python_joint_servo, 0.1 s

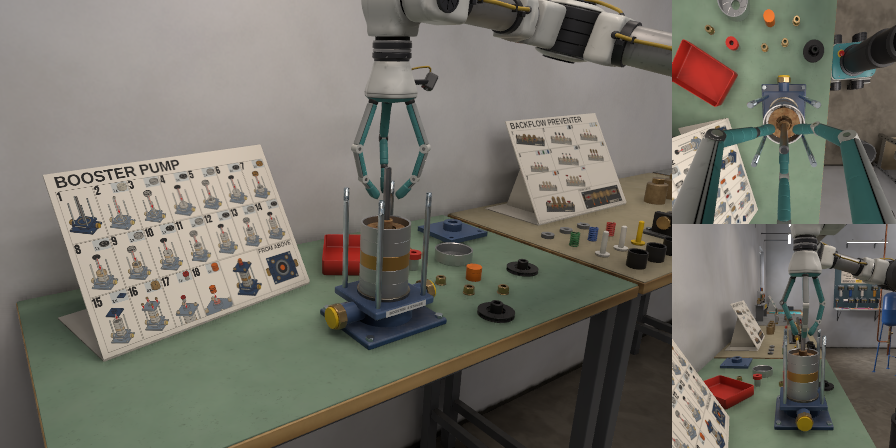R joints 106 -3 -84 90 102 -95 -51, 488 210 236, 0 0 -100, -82 57 0, 31, tips 0 -22 200, 19 11 199, -19 11 199. Torso joints 317. Camera -149 811 458, 75 -58 -31, -61 -79 1
arm.servo_j([1.852, -0.055, -1.473, 1.565, 1.788, -1.657, -0.892])
arm.gripper.move(0.031)
arm.move_thumb(0.000, -0.022, 0.200)
arm.move_index(0.019, 0.011, 0.199)
arm.move_middle(-0.019, 0.011, 0.199)
torso.move(0.317)

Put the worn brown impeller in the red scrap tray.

arm.servo_j([1.806, -0.047, -1.531, 1.600, 1.742, -1.597, -0.880])
arm.move_middle(-0.018, 0.011, 0.199)
